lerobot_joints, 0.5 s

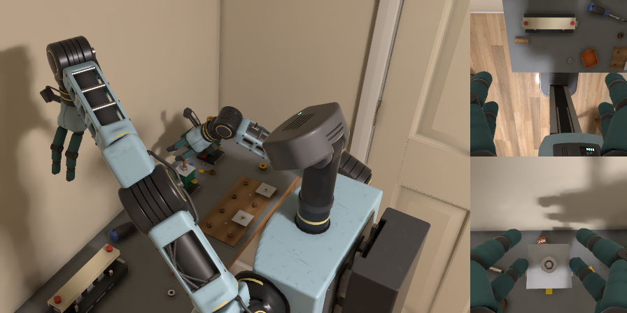R joints 21 41 -8 104 34 -72 106, 608 -348 167, 71 0 -70, 0 -100 0, 55, tips 19 -35 131, 19 36 131, -19 32 132, -19 -31 131. L joints 144 2 -138 40 -26 111 -65, 505 119 514, 0 0 -100, 0 -100 0, 112, tips 19 66 131, 19 -66 131, -19 -66 131, -19 66 131. Torso joints 706. Base. Camera -214 786 1302, 38 -67 -64, -86 -51 3
{"right_j1.pos": 21.4, "right_j2.pos": 40.8, "right_j3.pos": -8.5, "right_j4.pos": 104.2, "right_j5.pos": 33.9, "right_j6.pos": -72.2, "right_j7.pos": 106.3, "right_grip.pos": 49, "right_thumb_x.pos": 18.6, "right_thumb_y.pos": -35.3, "right_thumb_z.pos": 131.0, "right_index_x.pos": 18.6, "right_index_y.pos": 35.8, "right_index_z.pos": 131.1, "right_middle_x.pos": -18.6, "right_middle_y.pos": 31.5, "right_middle_z.pos": 132.2, "right_ring_x.pos": -18.6, "right_ring_y.pos": -31.2, "right_ring_z.pos": 131.3, "left_j1.pos": 144.1, "left_j2.pos": 1.8, "left_j3.pos": -138.2, "left_j4.pos": 39.6, "left_j5.pos": -26.1, "left_j6.pos": 110.8, "left_j7.pos": -64.7, "left_grip.pos": 100, "left_thumb_x.pos": 18.6, "left_thumb_y.pos": 66.1, "left_thumb_z.pos": 131.0, "left_index_x.pos": 18.6, "left_index_y.pos": -66.1, "left_index_z.pos": 131.0, "left_middle_x.pos": -18.6, "left_middle_y.pos": -66.1, "left_middle_z.pos": 131.0, "left_ring_x.pos": -18.6, "left_ring_y.pos": 66.1, "left_ring_z.pos": 131.0, "t1.pos": 705.5, "forward.pos": 0.0, "left.pos": 0.0, "turn_left.pos": 0.0}

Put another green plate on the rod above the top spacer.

{"right_j1.pos": 17.4, "right_j2.pos": 39.2, "right_j3.pos": -9.1, "right_j4.pos": 101.7, "right_j5.pos": 31.4, "right_j6.pos": -66.3, "right_j7.pos": 105.6, "right_grip.pos": 49, "right_thumb_x.pos": 18.6, "right_thumb_y.pos": -35.0, "right_thumb_z.pos": 131.2, "right_index_x.pos": 18.6, "right_index_y.pos": 35.9, "right_index_z.pos": 131.6, "right_middle_x.pos": -18.6, "right_middle_y.pos": 26.3, "right_middle_z.pos": 131.7, "right_ring_x.pos": -18.6, "right_ring_y.pos": -25.7, "right_ring_z.pos": 130.4, "left_j1.pos": 144.1, "left_j2.pos": 1.8, "left_j3.pos": -138.2, "left_j4.pos": 39.6, "left_j5.pos": -26.1, "left_j6.pos": 110.8, "left_j7.pos": -64.7, "left_grip.pos": 100, "left_thumb_x.pos": 18.6, "left_thumb_y.pos": 66.1, "left_thumb_z.pos": 131.0, "left_index_x.pos": 18.6, "left_index_y.pos": -66.1, "left_index_z.pos": 131.0, "left_middle_x.pos": -18.6, "left_middle_y.pos": -66.1, "left_middle_z.pos": 131.0, "left_ring_x.pos": -18.6, "left_ring_y.pos": 66.1, "left_ring_z.pos": 131.0, "t1.pos": 705.5, "forward.pos": 0.1, "left.pos": 0.0, "turn_left.pos": 0.0}
